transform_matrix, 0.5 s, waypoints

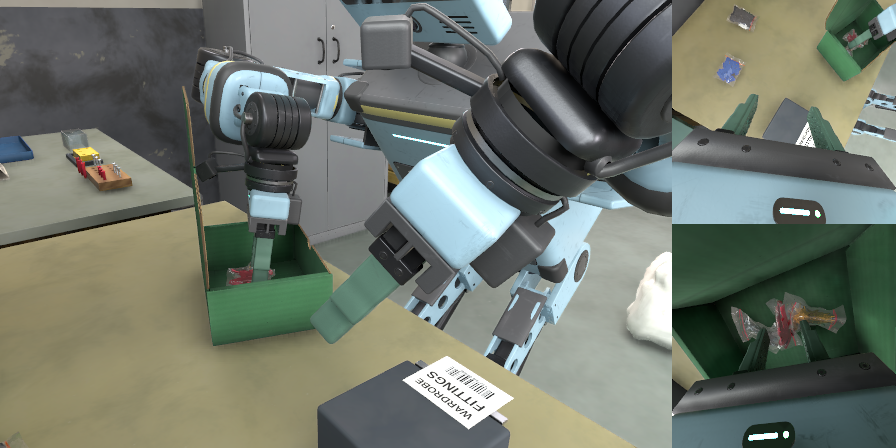R 553 -6 816, 19 -1 -98, -52 -85 -9, 43. L 692 336 978, 15 -60 -78, -97 -25 1, 70. Base. Camera 905 540 1143, -63 -69 -37, -74 67 0
right matrix: 0.830 -0.523 0.193 0.553 -0.531 -0.847 -0.013 -0.006 0.171 -0.092 -0.981 0.816; gripper: 0.043
left matrix: 0.197 -0.969 0.150 0.692 -0.758 -0.248 -0.604 0.336 0.622 0.006 -0.783 0.978; gripper: 0.070
base: 0.000 0.000 0.000

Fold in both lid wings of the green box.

right matrix: 0.836 -0.511 0.199 0.553 -0.520 -0.854 -0.010 -0.006 0.175 -0.095 -0.980 0.846
